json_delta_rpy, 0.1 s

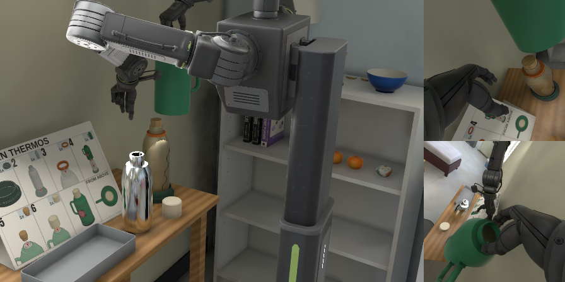R 396 -166 509, 0 0 -100, 39 92 0, 45, tips 13 9 105, 20 67 105, 5 66 105, -9 35 47, -18 35 43. L 459 3 311, 0 1 -100, -71 71 1, 58, tips 13 -4 105, 20 -74 106, 5 -74 105, -8 -34 56, -17 -33 50. Base. Camera -392 1389 828, 36 -87 -35, -92 -40 4

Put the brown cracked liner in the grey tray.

{"right": {"position": {"x": -4.9, "y": -13.6, "z": -1.7}, "rotation": {"roll": 0.2, "pitch": 0.2, "yaw": -4.8}, "grip": 0.37}, "left": {"position": {"x": -7.2, "y": -20.3, "z": -0.5}}}
